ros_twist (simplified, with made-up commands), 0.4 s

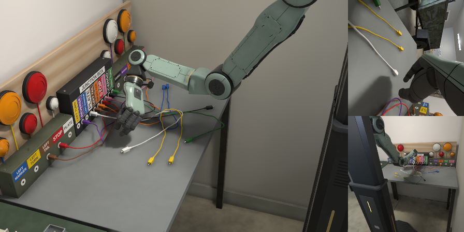R 630 71 70, 46 45 -77, -73 68 -4, 10, tips 19 35 149, 21 77 150, 8 53 90, -13 48 79. Base. Camera 20 1116 880, 30 -79 -54, -94 -35 -1

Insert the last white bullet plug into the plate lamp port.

twist: {linear: {x: -0.074, y: 0.058, z: -0.016}, angular: {x: 0.04, y: 0.04, z: 0.45}}
gripper: {position: 0.010}
thumb: {thumb_x: 0.000, thumb_y: 0.000, thumb_z: 0.000}
index: {index_x: 0.000, index_y: 0.000, index_z: 0.000}
middle: {middle_x: 0.000, middle_y: 0.000, middle_z: 0.000}
ring: {ring_x: 0.000, ring_y: 0.000, ring_z: 0.000}
cmd_vel: {linear: {x: 0.000, y: 0.000}, angular: {z: 0.000}}
